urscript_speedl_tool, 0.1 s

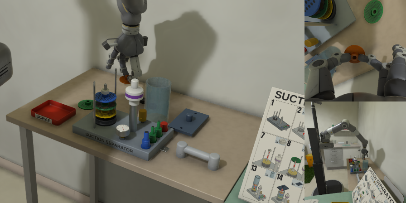R -48 660 1410, -2 100 2, -45 -3 89, 18, tips 0 -24 158, 30 111 168, 0 17 160, -30 117 164. Base. Camera 782, 3 47 88, 100 -6 0

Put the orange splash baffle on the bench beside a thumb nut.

speedl(in_tool([-0.002, 0.003, 0.166, 0.00, -0.02, 0.51]), a=5)
rq_move(250)
set_thumb([0.000, 0.000, 0.000])
set_index([0.000, 0.000, 0.000])
set_middle([0.000, 0.000, 0.000])
set_ring([0.000, 0.000, 0.000])
set_base([0.000, 0.000, 0.00])
